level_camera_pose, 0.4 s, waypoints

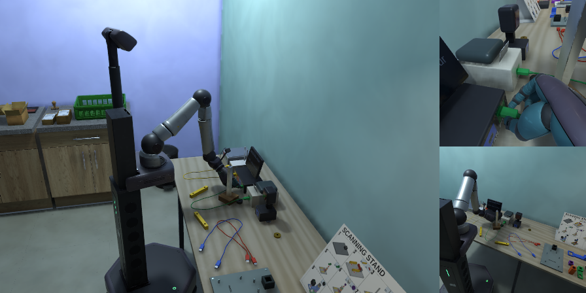R 135 1055 1715, 65 75 12, 23 -4 -97, 5, tips 13 35 123, 15 64 126, 7 46 63, -10 43 55, -22 42 51. Base. Camera 1096, 1 43 90, 100 -2 0
R534764679565575512523496403005t500500500i500500500m500500500r500500500l500500500 B500500500

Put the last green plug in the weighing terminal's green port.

R526759678570570514520499402015t501491500i500505499m500497506r500498505l501497504
